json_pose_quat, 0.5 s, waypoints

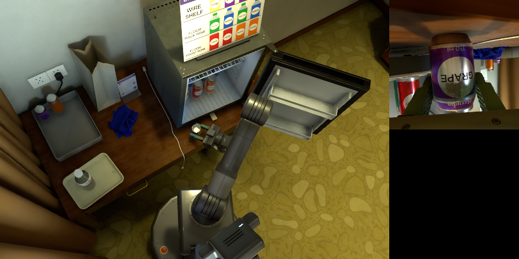R 451 29 821, 50 82 -29, -85 52 0, 52. Base. Camera -166 204 2343, 38 -10 -92, -6 -99 9
{"arm": {"position": [0.451, 0.029, 0.821], "rotation": [0.519, -0.394, 0.700, 0.292], "gripper": 0.052}, "base": [0.000, 0.000, 0.000]}

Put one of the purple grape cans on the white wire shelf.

{"arm": {"position": [0.447, 0.011, 0.902], "rotation": [0.524, -0.385, 0.704, 0.285], "gripper": 0.046}}
